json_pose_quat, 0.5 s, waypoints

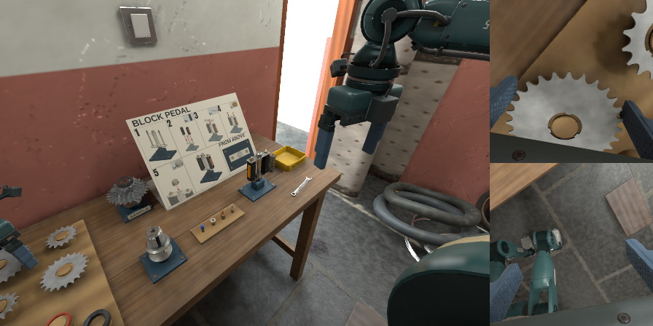R 335 -344 304, 0 0 -100, 0 -100 0, 110. L 612 350 36, 1 0 -100, -66 -75 -1, 110. Base. Camera 110 -37 509, 75 -34 -56, -41 -91 0
{"right": {"position": [0.335, -0.344, 0.304], "rotation": [0.000, 1.000, 0.000, 0.000], "gripper": 0.110}, "left": {"position": [0.612, 0.350, 0.036], "rotation": [0.003, -0.936, 0.353, -0.002], "gripper": 0.110}, "base": [0.000, 0.000, 0.000]}

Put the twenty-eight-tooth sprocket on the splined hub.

{"left": {"position": [0.609, 0.352, 0.034], "gripper": 0.070}}
